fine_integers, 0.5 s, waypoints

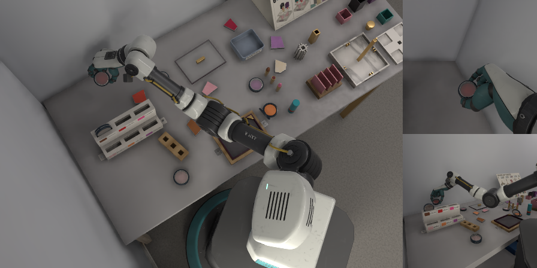R 724 -286 94, 18 26 -95, 96 16 23, 32, tips 15 15 124, 15 79 125, 6 45 63, -10 43 56, -22 41 51. Base. Camera 217 169 1485, 8 -27 -96, -93 -37 3
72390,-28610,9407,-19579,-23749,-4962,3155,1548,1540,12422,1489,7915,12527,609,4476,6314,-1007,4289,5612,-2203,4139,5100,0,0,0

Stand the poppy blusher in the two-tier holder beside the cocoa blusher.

73135,-27777,12407,-17518,-28232,-2835,1691,1647,2993,12235,1616,6376,12336,608,4483,6331,-1033,4330,5648,-2173,4140,5104,2,6,2
